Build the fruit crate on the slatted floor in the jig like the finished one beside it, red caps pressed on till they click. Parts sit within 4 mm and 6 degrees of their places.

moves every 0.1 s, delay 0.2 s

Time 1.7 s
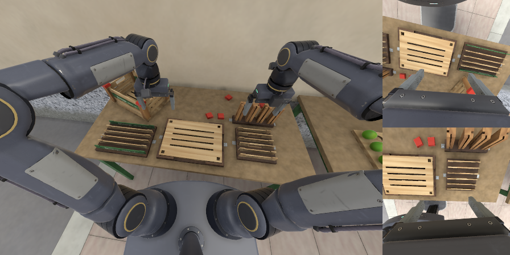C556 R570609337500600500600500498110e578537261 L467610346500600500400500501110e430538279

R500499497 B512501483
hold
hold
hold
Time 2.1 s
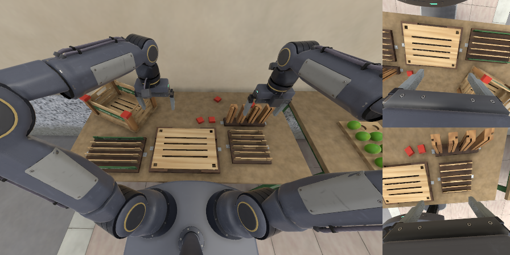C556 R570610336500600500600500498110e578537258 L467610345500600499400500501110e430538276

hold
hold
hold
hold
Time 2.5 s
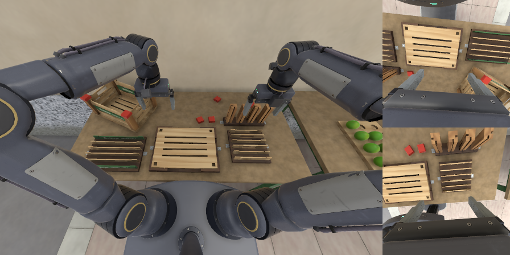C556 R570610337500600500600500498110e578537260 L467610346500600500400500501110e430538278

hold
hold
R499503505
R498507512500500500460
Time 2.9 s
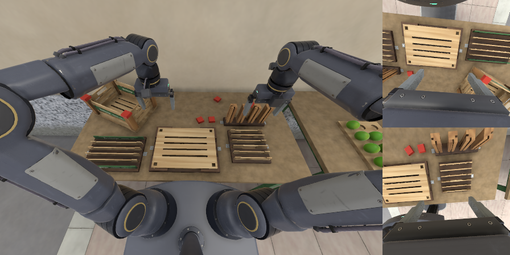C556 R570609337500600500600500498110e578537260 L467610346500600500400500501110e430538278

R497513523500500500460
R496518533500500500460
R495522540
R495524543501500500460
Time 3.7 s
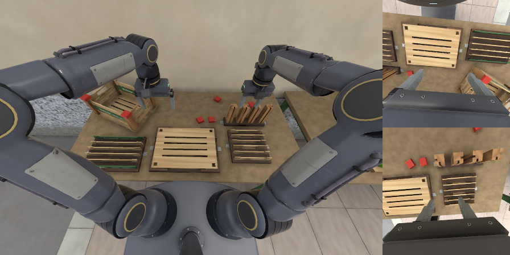C556 R567623360500600500600500498053e573541285 L467610346500600500400500501110e430538278

R495522540
R496520534
R497517525
R498513516
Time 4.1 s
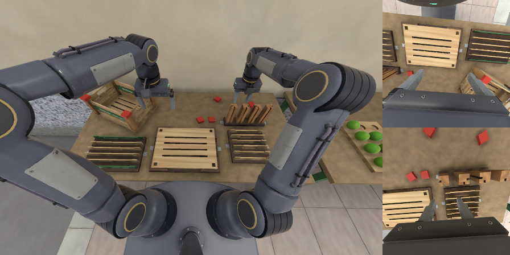C556 R565633378500600499600500498052e569551303 L467610345500600500400500501110e430538277

R499507508
R500503502
R500501499
hold
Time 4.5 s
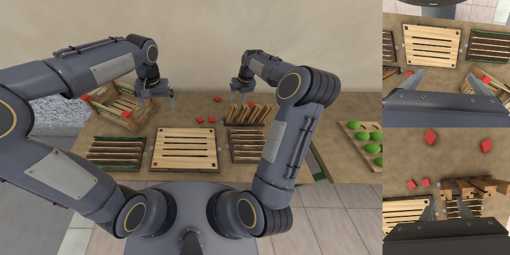C556 R565639386500600500600500498052e567557311 L467610345500600500400500501110e430538277

hold
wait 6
R500498498
hold
hold
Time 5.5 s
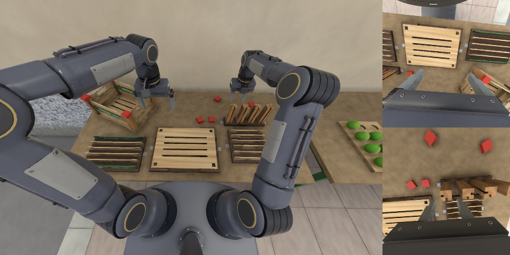C556 R565639386500600500600500498052e567557311 L467610345500600500400500501110e430538277

hold
R500506499
R500514498
R499526498
R499533498500501500500
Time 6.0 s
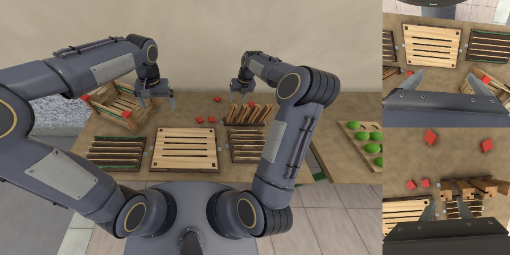C556 R565641386500600500600500498052e567557311 L467610345500600500400500501110e430538278

R500537498
R500532498
R500523499
R500514499501500500471
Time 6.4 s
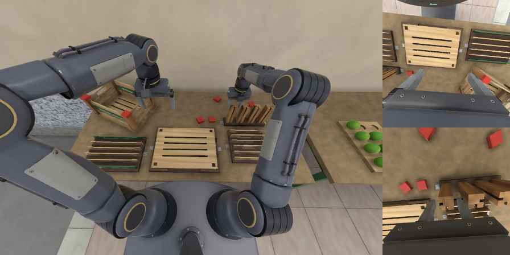C556 R565655386500600500600500497052e567561315 L467610345500600500400500501110e430538277

R500506499
hold
R499500499
hold
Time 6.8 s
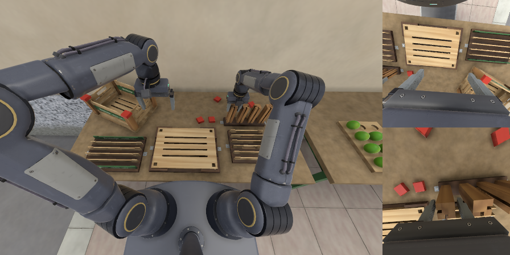C556 R565661386500600500600500497052e568564317 L467610345500600500400500501110e430538277

hold
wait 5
L500499498
hold
hold
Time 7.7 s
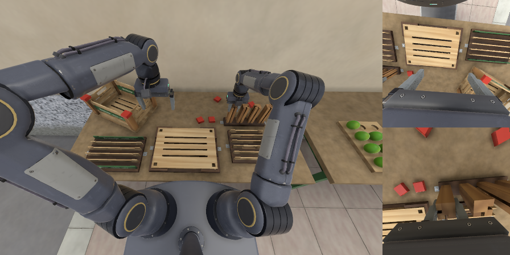C556 R564661386500600500600500497036e568564317 L467610345500600500400500501110e430538277

hold
R500492499 L496502498500502500500
R500484499 L491505498500506500460
R497473497 L484511499500511500460
R493467495 L479516499500514500460
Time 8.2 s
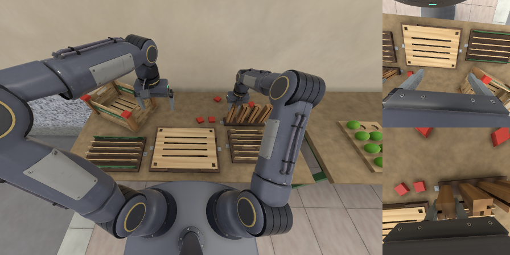C556 R564659385500600500600500497036e568563316 L466610345500600500400500504110e429538277

R483472488 L475519498500517500460
R473482480 L473520498500519500460
R464492474 L473520499500519500460
R460499471 L474520499500518500460
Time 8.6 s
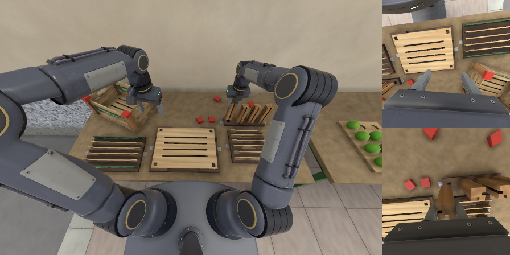C556 R559648382500600501600500497036e566558311 L457618345500600499403501526070e427538276

R459502470499499500500 L474520498500518500464
R462503472 L474520498501518500500
R467505476 L473520498501519500500
R475507482 L474520499500519500500
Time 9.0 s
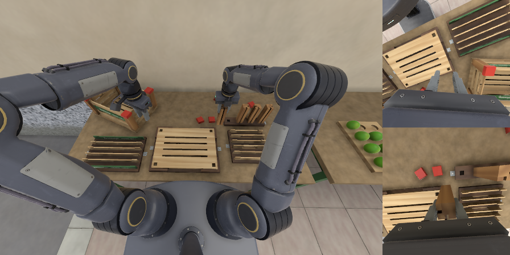C556 R543648371500600500600500498036e561551305 L446626345501600499414501550025e424539276

R485508488 L474520499500519501500
R492509493 L474520499500519501500
R497508497 L474520498500519500500
R499505498 L474520498500518500500
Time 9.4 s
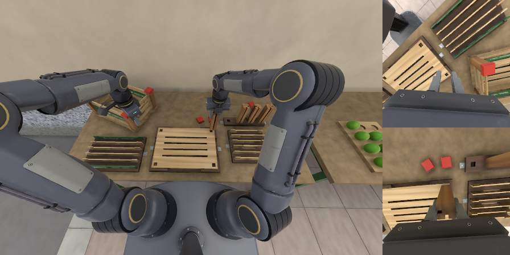C556 R534651364500600500600500498036e557549303 L434635345500600500431500572024e422540277

R501502499 L474520499500518500500
L475519499500519500500
L474520499501519500500
L474520499501519500500
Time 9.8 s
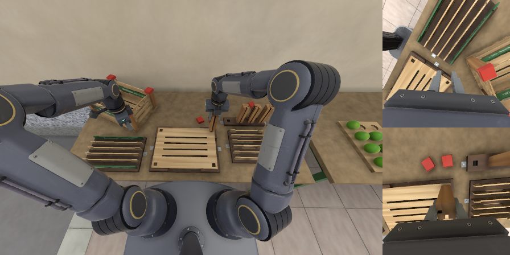C556 R533653364500600500600500498036e556549304 L423644345500600499453501588024e419542279

L474520498500519500500
L474520499500519500500
L475519499500518500500
L478517499501516501500
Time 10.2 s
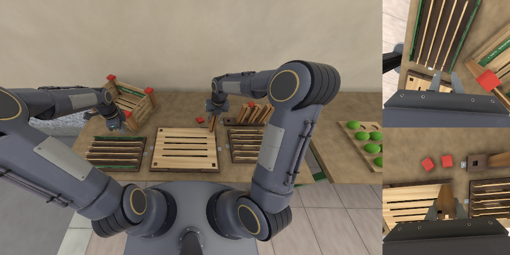C556 R533653364500600500600500498036e556549304 L412653345501600499479501598024e415545283

L483513498501512501500
L489508499500508500500
L495502499500504500500
L499500499
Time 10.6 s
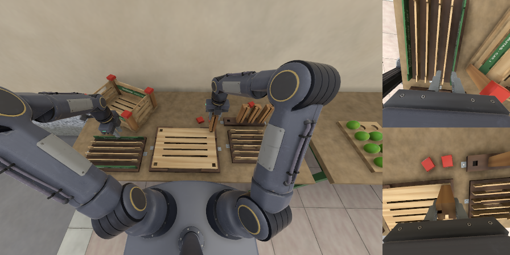C556 R533653364500600500600500498036e556549304 L403660344500600500500500600024e411549286

hold
hold
hold
hold
hold
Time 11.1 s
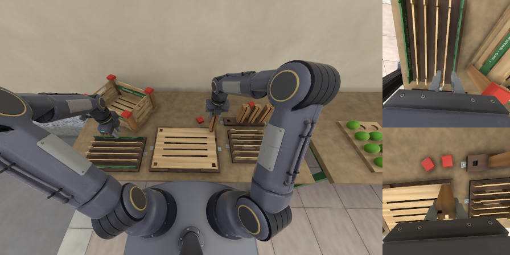C556 R533653364500600500600500498036e556549304 L403661345500600500502500600024e410549287

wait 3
L501499500
hold
L501499499
hold
R501500499
R501501498501501500500
R500503497
R500504498
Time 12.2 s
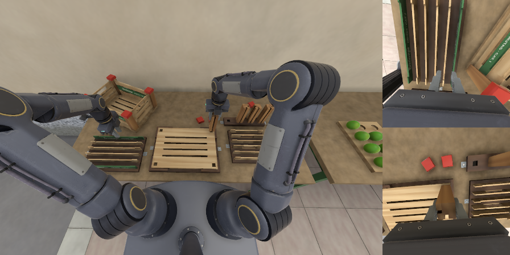C556 R533653364500600500600500498036e556549304 L403660345500600500502500600024e410549287

R500505499
R501505499
R501505499
R501505499 L501499499
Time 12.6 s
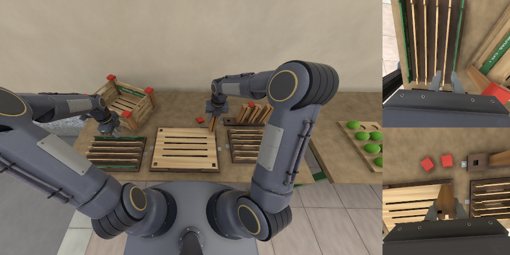C556 R533655364500600500600500497036e556550305 L403660345500600500502500600024e410549287

R501505499
R501504499
R501504499
hold
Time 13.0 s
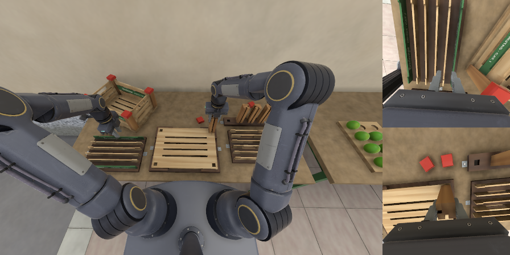C556 R533658364500600501600500497036e556551306 L403660345500600500502500600024e410549287

hold
R500500499
hold
R500500499500500500516
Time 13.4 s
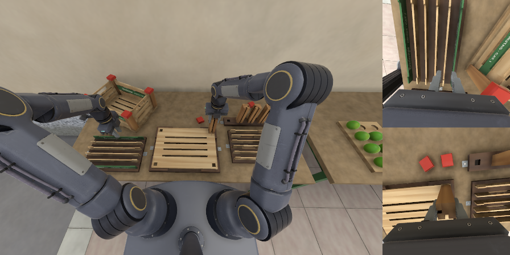C556 R533659364500600500600500497036e556551306 L403660345500600500502500600024e410549287

hold
hold
hold
hold
hold
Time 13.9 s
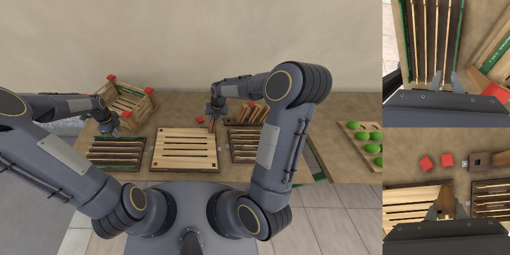C556 R533659364500600500600500497037e555551307 L403660345500600500502500600024e410549287

R501498499
R501493499
R501485499
R502473500
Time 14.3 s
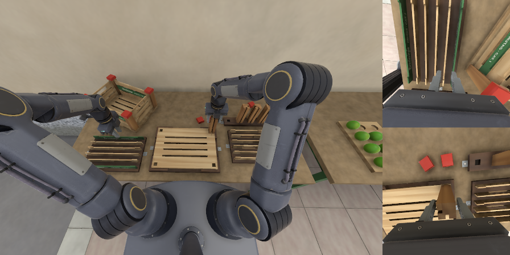C556 R533659364500600500600500497052e555551306 L403660345500600500502500600024e410549287

R506465501
R516468506
R528478511
R540488517
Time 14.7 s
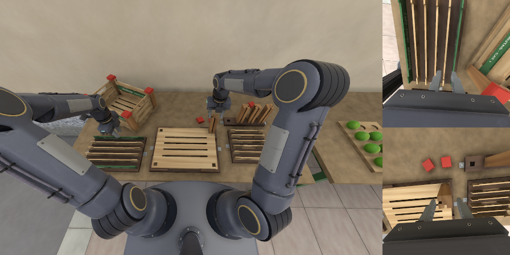C556 R534647364500600501600500497052e557548302 L403660345500600500502500600024e410549287

R545496519
R548499520
R549500520
R549500521
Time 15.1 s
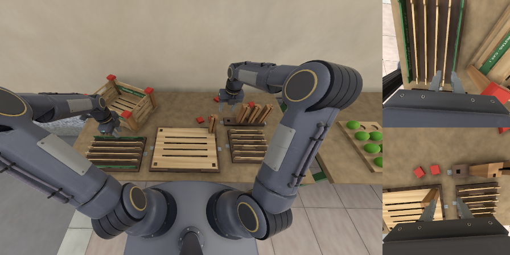C556 R551643372500600500600500497052e563549302 L403660345500600500502500600024e410549287

R548499520
R544500518
R538501516
R528503511500499500500
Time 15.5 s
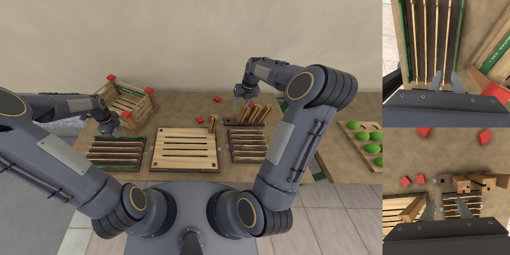C556 R571643380500600500600500497052e570554307 L403660345500600500502500600024e410549287

R519503507
R509503503
R503502501
hold
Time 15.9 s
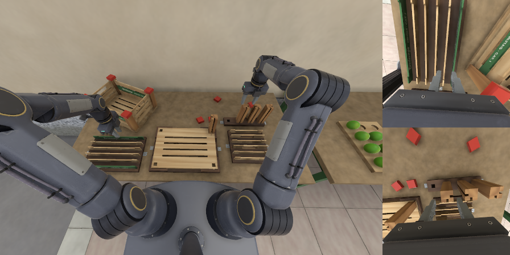C556 R582644385500600500600500498052e574560311 L403660345500600500502500600024e410549287

hold
hold
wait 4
R500508499
R500517499
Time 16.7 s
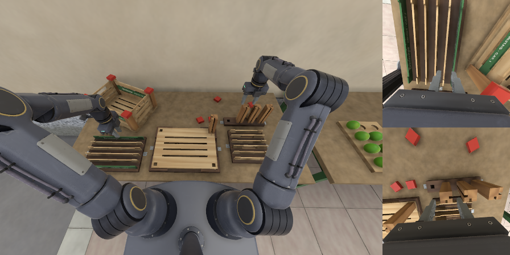C556 R582645385500600500600500498052e575560311 L403660345500600500502500600024e410549287

R500528499
R501534499500501500500
R501530499
R501518499500500500472
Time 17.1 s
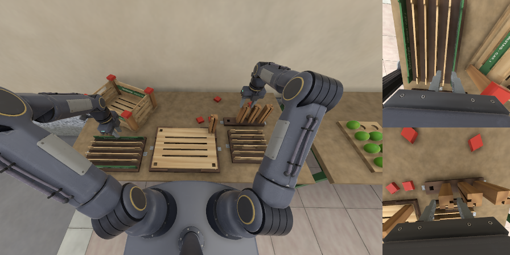C556 R582654385500600500600500498052e575562313 L403660345500600500502500600024e410549287

R500508499
R500503499
hold
hold
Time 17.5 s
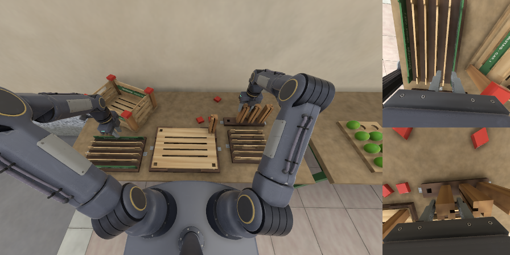C556 R582661385500600500600500498050e575566316 L403660345500600500502500600024e410549287

hold
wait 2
R500491499
R499482499
R495471498
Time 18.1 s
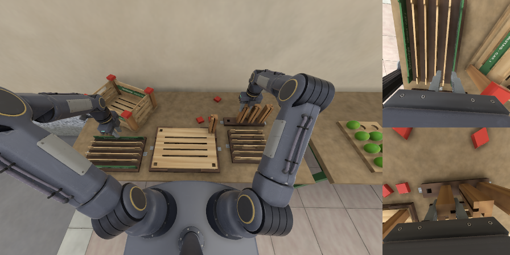C556 R582661385500600500600500498036e575566316 L403660345500600500502500600024e410549287

R488465497
R474472495
R460484493
R449494491
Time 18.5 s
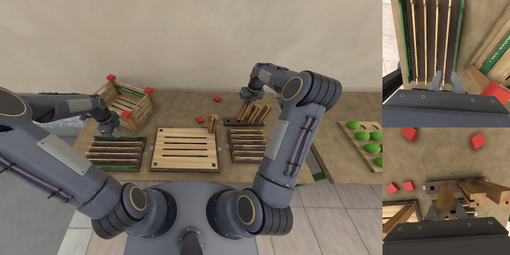C556 R580651385500600500600500498036e574561313 L403660345500600500502500600024e410549287

R445498490
R444500490
R445500490
R444501490
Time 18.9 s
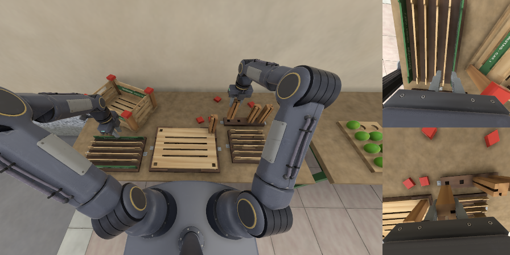C556 R560647382500600500600500498036e566556310 L403660345500600500502500600024e410549287

R444500490
R444500490
R445500490
R444500490
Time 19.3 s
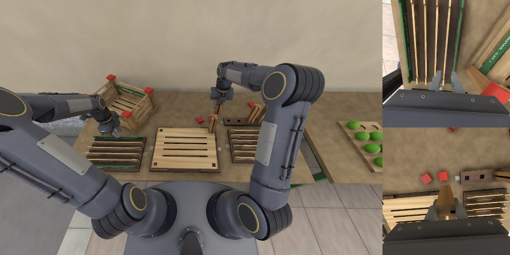C556 R536647378500600500600500498036e556555310 L403660345500600500502500600024e410549287

R445500490
R446500490
R446500491
R445500490
